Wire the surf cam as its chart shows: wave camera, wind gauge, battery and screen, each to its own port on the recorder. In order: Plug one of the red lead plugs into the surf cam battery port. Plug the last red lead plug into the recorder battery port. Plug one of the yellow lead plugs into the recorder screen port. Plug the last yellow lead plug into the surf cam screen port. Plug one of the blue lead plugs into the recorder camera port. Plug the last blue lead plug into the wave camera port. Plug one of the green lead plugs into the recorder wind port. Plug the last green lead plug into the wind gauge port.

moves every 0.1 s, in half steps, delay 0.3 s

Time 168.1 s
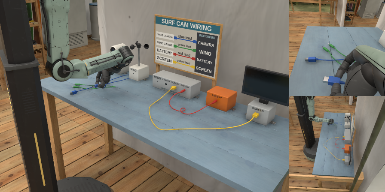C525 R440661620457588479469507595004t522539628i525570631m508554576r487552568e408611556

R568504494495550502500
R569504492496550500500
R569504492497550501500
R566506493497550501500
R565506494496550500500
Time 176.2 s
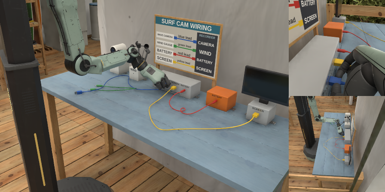C525 R529666632541585534564500424003t522539629i524570631m508554576r487552568e425611571

Rt500499500i501500500
Ri500501500
Rt500499500i500501500
Ri499501500
Rt500497500i500503499
Rt500494501i499508499m500499504r500498503
Rt500495499i499506499m500500507r500497507
Rt500499499m500500507r500497508
Rt500503499m500500507r500499507
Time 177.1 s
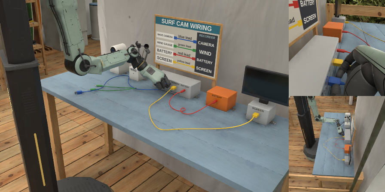C525 R529666632541585534564500423008t522536629i524572631m508554576r487552568e425611571

Rm500499506r500500505
Ri500499500m500499505r500500503
hold
hold
hold
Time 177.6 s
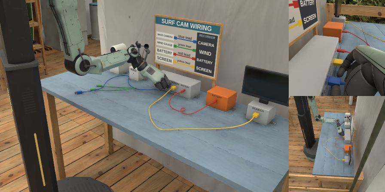C525 R529666632541585534564500423012t522534628i523578630m508553587r487549578e425611571

hold
R501500503
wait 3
R496496494t500502500i500497500
R488492488t500504500i500495500
R478486476500498500500
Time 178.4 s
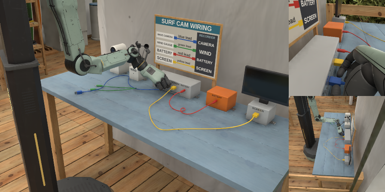C525 R529666632541585534564500423011t522535628i523577630m508552589r487549579e425611572

R470482467500496500500t500503500i500496500
R467482468500486500500
R469484473500474500500t500502500i500498500
R477488484503460499500
R485494495503452499500t500499499i500498499
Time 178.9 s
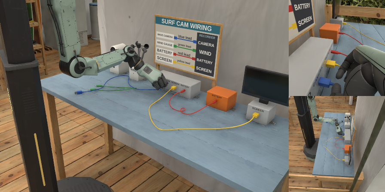C525 R524662627540585535567500425004t522539629i524572631m508552589r487549579e420611566

R490496502501452498500t500499500i500499500
R492496503501458498500
R492496503503462499500t501504499i501497499m500500499r500500499
R494496504503462499500t500502500i500501500m500500501r500500501
R495496502500464500500m500500501r500500501
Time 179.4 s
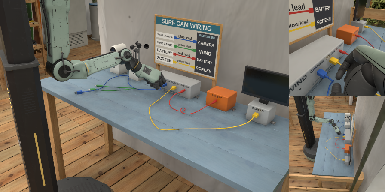C525 R518660625523585548590500457002t522540628i524570630m508552589r487549579e408611555

R495498502500464500500t500500501
R494498504502464501500
R494498504502462501500
R494498504501462498500
R496496504501460498500
